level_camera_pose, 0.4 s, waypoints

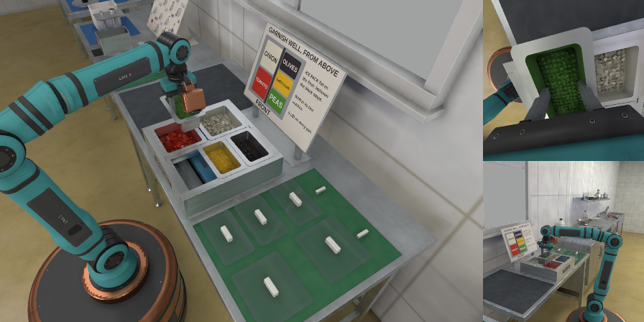R -214 701 951, -1 100 0, 86 1 50, 55. Base. Camera 887, 0 72 70, 100 0 0
R447675488499600500586501550055 B500500500

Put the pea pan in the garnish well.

R452675458500600500586500550058
